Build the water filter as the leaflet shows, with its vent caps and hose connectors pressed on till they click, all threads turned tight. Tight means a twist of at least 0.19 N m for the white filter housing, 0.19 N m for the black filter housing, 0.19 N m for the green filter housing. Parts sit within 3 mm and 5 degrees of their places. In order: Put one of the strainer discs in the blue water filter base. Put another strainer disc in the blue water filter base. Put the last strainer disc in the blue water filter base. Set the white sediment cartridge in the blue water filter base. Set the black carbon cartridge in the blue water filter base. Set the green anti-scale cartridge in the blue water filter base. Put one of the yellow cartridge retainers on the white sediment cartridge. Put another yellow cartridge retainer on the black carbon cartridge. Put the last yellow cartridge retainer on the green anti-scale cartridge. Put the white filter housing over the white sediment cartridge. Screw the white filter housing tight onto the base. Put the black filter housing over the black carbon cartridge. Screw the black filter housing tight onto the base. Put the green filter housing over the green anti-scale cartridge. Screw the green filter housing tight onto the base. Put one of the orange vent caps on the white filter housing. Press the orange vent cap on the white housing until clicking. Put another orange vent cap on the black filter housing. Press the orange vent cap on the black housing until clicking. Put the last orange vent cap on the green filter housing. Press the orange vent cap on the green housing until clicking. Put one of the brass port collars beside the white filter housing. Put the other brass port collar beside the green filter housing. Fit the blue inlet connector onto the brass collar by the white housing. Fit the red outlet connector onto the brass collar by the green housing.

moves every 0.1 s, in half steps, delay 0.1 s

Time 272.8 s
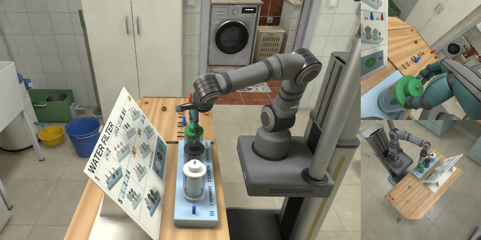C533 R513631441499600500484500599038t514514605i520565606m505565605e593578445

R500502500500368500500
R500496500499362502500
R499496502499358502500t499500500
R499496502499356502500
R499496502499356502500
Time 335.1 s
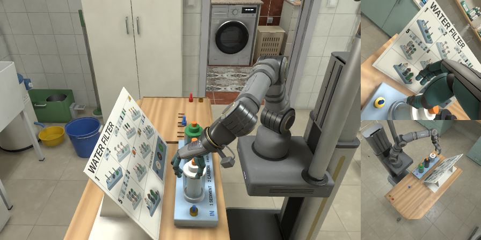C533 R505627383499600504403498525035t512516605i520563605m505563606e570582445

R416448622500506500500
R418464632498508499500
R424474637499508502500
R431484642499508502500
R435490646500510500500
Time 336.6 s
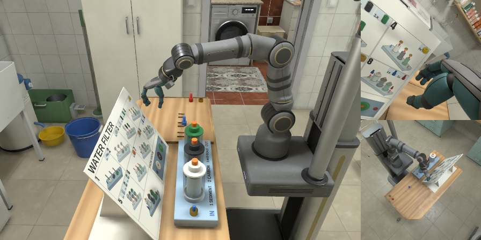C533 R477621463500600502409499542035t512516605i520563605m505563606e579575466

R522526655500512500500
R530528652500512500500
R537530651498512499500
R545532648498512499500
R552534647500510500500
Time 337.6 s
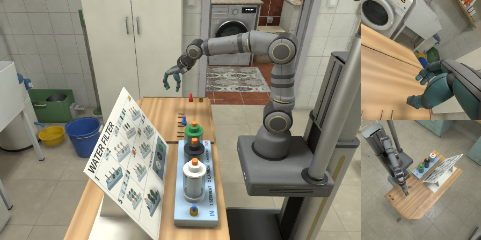C533 R494633519500600500416500554035t512516605i520563605m505563606e586574471

R591548618500508500500
R595550614500508500500
R600554607
R604558600500506500500
R599560587
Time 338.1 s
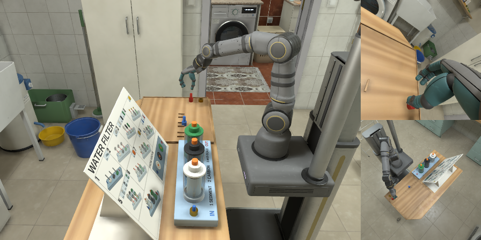C533 R512643540500600500419500558035t512516605i520563605m505563606e587574474

R589560574500504500500
R566562552
R544564533501502498500
R523560517
R510554507
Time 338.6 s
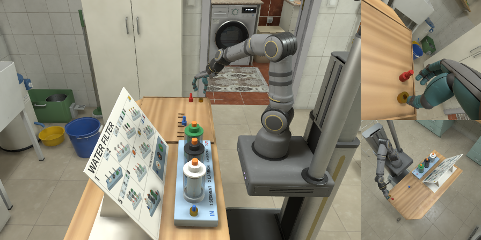C533 R526654552500600500420500560035t512516605i520563605m505563606e585575477

R503536503
hold
hold
hold
hold
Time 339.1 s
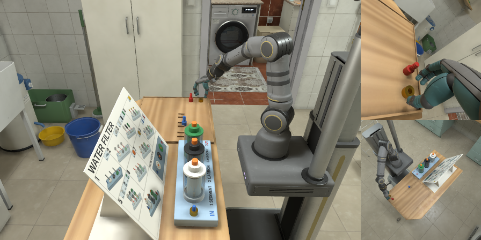C533 R527660553500600500420500560035t512516605i520563605m505563606e583575479

hold
hold
R498500499
R499502497
hold
hold
R498500499
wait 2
R497504501
R499512502
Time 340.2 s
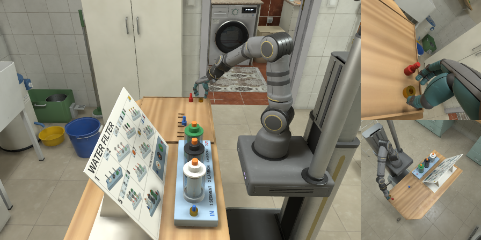C533 R527660552500600500420500560035t512516605i520563605m505563606e583575479

R499520502
R500526500
R500526500
R500524500t500504500i500497500m500496500
R500518500t500505499i500498500m500498499
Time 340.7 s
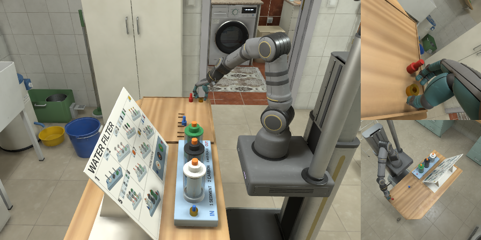C533 R527664552500600500420500560035t512516605i520563605m505563606e581576481

R498512499500498500500t501510498i500496499m500496498
Rt500506500i500496500m500495500
R498502499500500500500t500503500i500495500
Rt500502501m501496501
Rt500503500i500495500m501495500
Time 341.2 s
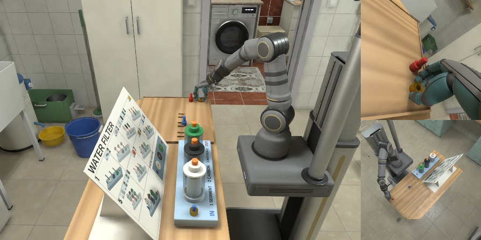C533 R527666552500600500420500560020t513524604i520557605m505557605e580576482

Rt500499500i500495500m500499500
R499498502t500502499i500499500m500498499
R499490502t501509498i499498499m500497498
R498478499t501512497i499498499m500496498
R494458493500498500500i499497499
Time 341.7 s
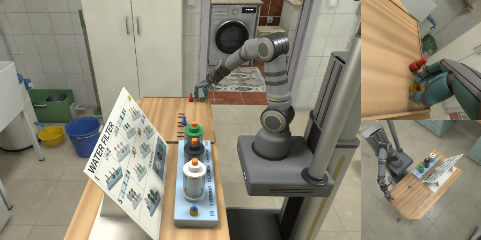C533 R527666552500600500420500560018t513525604i520555605m506555605e580576481

R486440483500492500500i499495499m500495499
R468430459500484500500
R453426435500476500500
R439434406500468500500
R434444389500462500500
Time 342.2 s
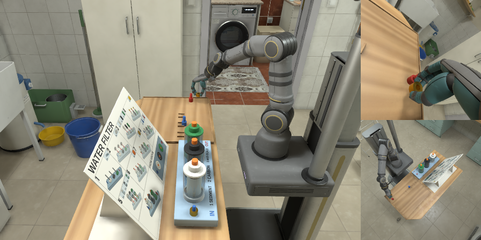C533 R522654546500600500416500554017t513526604i520555606m506555606e585575477

R436458381500456500500
R441468379500452500500
R449476380498448499500t500511497i499494498m499494498
R457482382498448499500
R465486383498448499500t501512496
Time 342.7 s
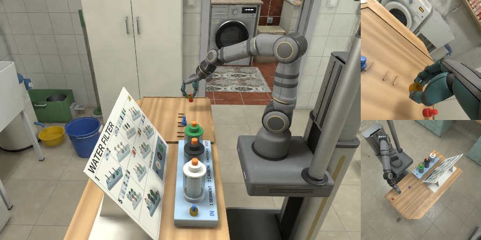C533 R511647524500600500404500527017t513526604i520555605m505555606e592574472

R471490386499448502500t501513496m500494497
R477492386499448502500t501509498i500496499m500496498
R482494386500448500500
R488496382498448499500
R493498376498448499500
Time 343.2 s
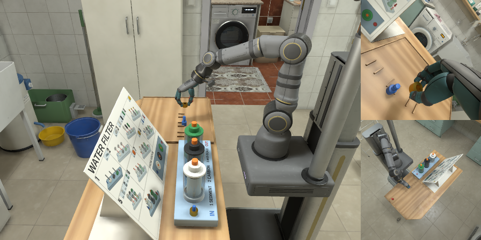C533 R506645502500600500400500493017t513526604i520555605m505555605e595574470

R502500371498448499500
R509504364500450500500
R519508361500454500500
R526512360498458499500
R532514372498466499500t500510497i499495499m500495499
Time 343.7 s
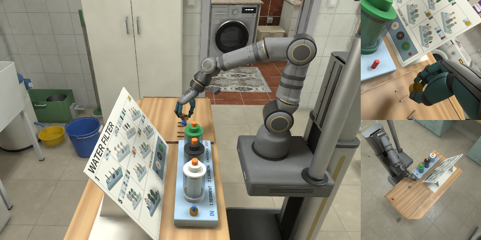C533 R507646477500600501408500461017t513526605i520555605m505555605e600574468

R533516390498472499500t501512496i499494498m500494498
R528518418498482499500t501513496i499493498e524506491
R521518444500488500500
R514514469t501510497i499495499
R507508485t500508498m500495499
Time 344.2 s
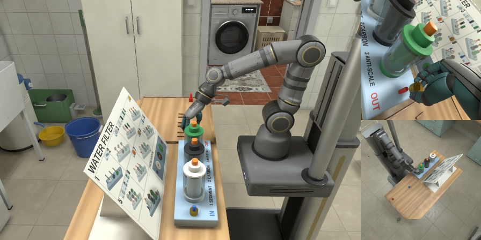C533 R512649459500600500415500447016t513526604i521555605m505555605e605575467

R502504495498498499500
Rm500495498
hold
hold
R501500503500500504500
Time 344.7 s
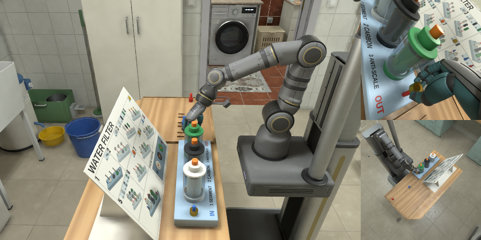C533 R513650457500600500416500446017t513525605i520555605m505555605e606575467

R501502503501500507500
R501506503
R501510503
R499512502501500503500
R499514502
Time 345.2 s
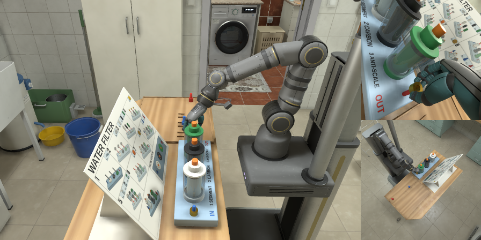C533 R513651458497600500416498446017t513525605i520555605m505555605e607575467

R499516502
R500518500
R500524500
R499528502
R499530502
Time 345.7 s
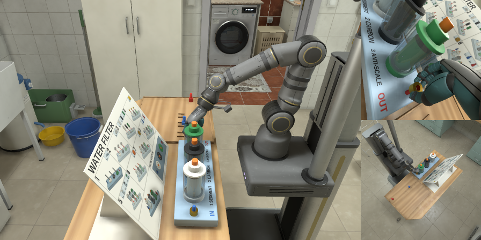C533 R513654458497600501416497446017t513525605i520555605m505555605e606575467

R497526501
R500522500
R497516501
R499510502
hold
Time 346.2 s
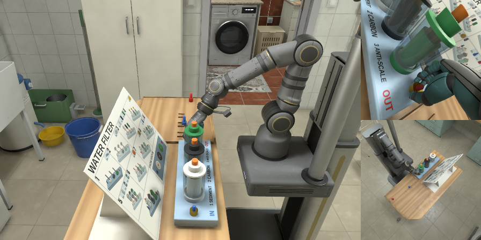C533 R513659458497600501416498446017t513525605i520555605m505555605e603575468

hold
hold
R498500499500502500500t501507498i499497499m500497499
Rt500502500i500499500m500499500
R498500499500504500500t500499500i500501500m500501500
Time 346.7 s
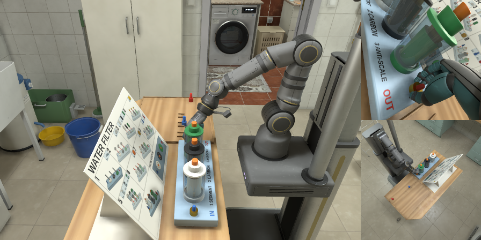C533 R513659458497600501415497447017t513525605i520555605m505555605e603575468

R499496502500504500500t500499500i500501500m500501500
R499486502t500499500i500502500m500502500
R499472502t500498500i500503500m500503500
R498454504t500494500i500506500m500506500
R496444509i500504500m500504500
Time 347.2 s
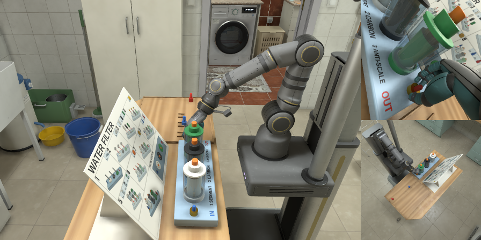C533 R513657458496600501414497448023t512522605i520558605m505558606e604575468

R488444532501502498500
R480454559499504497500t500503500i500496500m500496500
R472468595499508497500t501511498i499496499m500496499
R467482621499508497500t500503500i500498500m500498500
R466496643499510497500i500499500m500499500
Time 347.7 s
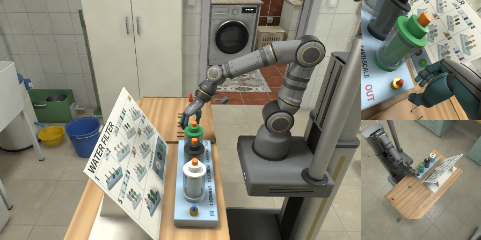C533 R510648466497600500413498450021t513524604i520558605m505558605e605575467

R467506650500512496500
R475514642
R480520625501510498500
R487524595501506498500
R492524567
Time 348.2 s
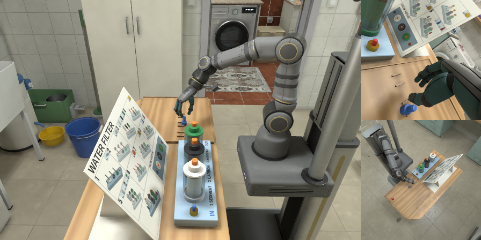C533 R506650492500600500410499456023t512522605i520557605m505557605e592574471

R495518540
hold
hold
hold
hold
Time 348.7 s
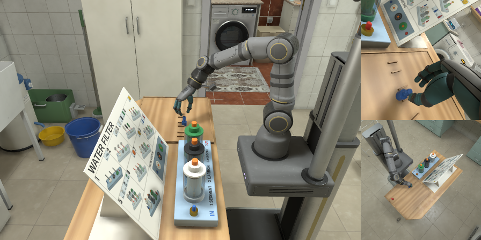C533 R505652499500600500410500457023t512522605i520557605m505557605e586574473

hold
R500510500
R500520500
R500532500
R500538500
R500540500
R499536502t500504500i500497500m500497500
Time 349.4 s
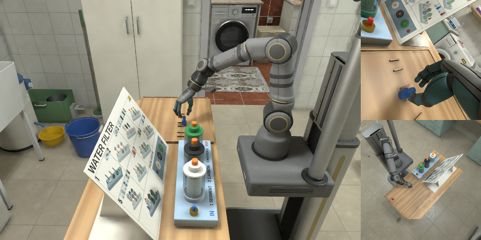C533 R505656499500600500410500457023t512522605i520557605m505557605e585575473

R499528502t500504499i500499500m500499499
R500518500500498500500t501508498i499497499m500496499
R498510499500500500500t500505500i500496500m500495500
R498504499m500496500
R498502499500502500500t500502501i500497501m500496501
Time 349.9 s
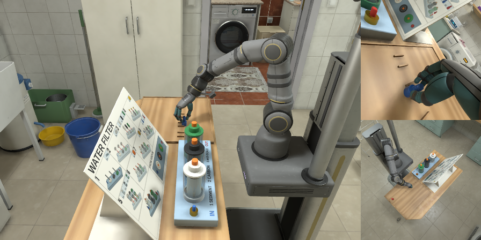C533 R505661499500600500410500456013t513528604i520554605m505553605e582575474

Rt500504500i500495500m500496500
Rt500505500i500494500m500495500
R499498502t500502500i500494500m500495500
R499488502t500503499i500498499m500499499
R498476499t501509497i499497498m500497498
